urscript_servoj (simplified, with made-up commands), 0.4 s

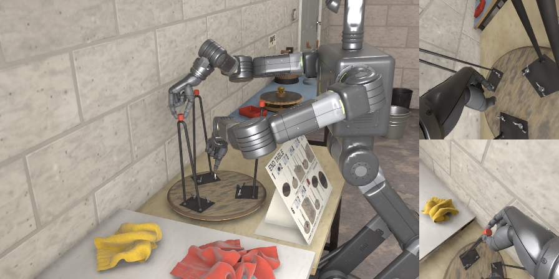R joints 84 10 -66 87 47 -92 73, 542 52 386, 2 18 -98, 100 -4 1, 4, tips 16 34 123, 16 62 126, 7 45 63, -10 43 56, -22 42 51. L joints 75 19 -98 93 68 -38 -17, 439 -79 142, 27 -2 -96, 3 100 -1, 7, tips 15 -31 124, 15 -62 125, 6 -43 75, -10 -40 66, -21 -39 59. Torso joints 332. Base. Camera 381 1360 818, 5 -93 -37, -100 -4 -4
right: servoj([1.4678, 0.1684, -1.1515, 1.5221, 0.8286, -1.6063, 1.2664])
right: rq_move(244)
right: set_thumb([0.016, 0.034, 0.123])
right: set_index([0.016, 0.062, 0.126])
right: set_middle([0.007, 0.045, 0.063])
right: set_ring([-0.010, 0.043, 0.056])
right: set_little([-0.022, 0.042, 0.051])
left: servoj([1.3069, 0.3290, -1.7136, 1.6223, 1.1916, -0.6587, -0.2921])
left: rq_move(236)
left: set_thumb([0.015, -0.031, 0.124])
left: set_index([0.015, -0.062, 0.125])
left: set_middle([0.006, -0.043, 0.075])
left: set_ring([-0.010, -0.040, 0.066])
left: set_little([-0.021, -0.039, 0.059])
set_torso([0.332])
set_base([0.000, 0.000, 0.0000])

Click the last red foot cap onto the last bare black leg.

right: servoj([1.4621, 0.1659, -1.1559, 1.5137, 0.8297, -1.6074, 1.2626])
right: rq_move(255)
right: set_thumb([0.021, 0.071, 0.103])
right: set_index([0.024, 0.020, 0.102])
right: set_middle([0.007, 0.045, 0.062])
right: set_little([-0.021, 0.041, 0.052])
left: servoj([1.3080, 0.3281, -1.7131, 1.6199, 1.1963, -0.6589, -0.2956])
left: rq_move(235)
left: set_thumb([0.015, -0.030, 0.124])
left: set_index([0.015, -0.063, 0.125])
left: set_little([-0.021, -0.039, 0.060])
set_base([0.000, 0.000, -0.0004])
